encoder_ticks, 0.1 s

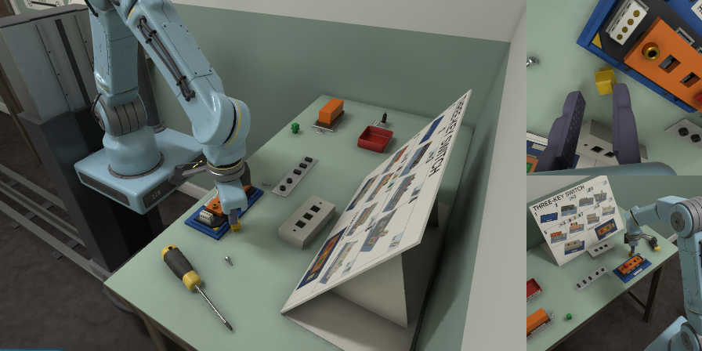R joints 20 27 7 106 -19 55 -74, 526 -123 57, 0 0 -100, -75 66 0, 27. Torso joints 437. Camera 856 -500 513, -44 67 -61, 84 54 -2
2274,2358,2127,3253,1830,2675,1210,27,437

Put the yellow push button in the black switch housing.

2268,2366,2124,3255,1833,2665,1224,27,437
